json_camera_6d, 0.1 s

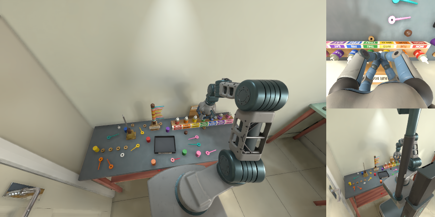R 285 60 833, -1 62 78, -80 -48 37, 1, tips 0 -10 157, 11 0 157, 0 10 157, -9 0 157. Base. Camera 788, 0 -68 -73
{"arm": {"position": [0.285, 0.060, 0.833], "rotation": [-0.603, 0.621, -0.500, -0.797, -0.480, 0.366], "gripper": 0.001, "thumb": [0.000, -0.010, 0.157], "index": [0.011, 0.000, 0.157], "middle": [0.000, 0.010, 0.157], "ring": [-0.009, 0.000, 0.157]}, "base": [0.000, 0.000, 0.000]}

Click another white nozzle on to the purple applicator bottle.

{"arm": {"position": [0.335, 0.033, 0.832], "rotation": [-0.603, 0.612, -0.511, -0.797, -0.466, 0.383], "gripper": 0.000, "thumb": [0.000, 0.005, 0.148], "index": [-0.014, 0.000, 0.141], "middle": [0.001, -0.015, 0.141], "ring": [0.014, 0.000, 0.141]}, "base": [0.000, 0.000, 0.000]}
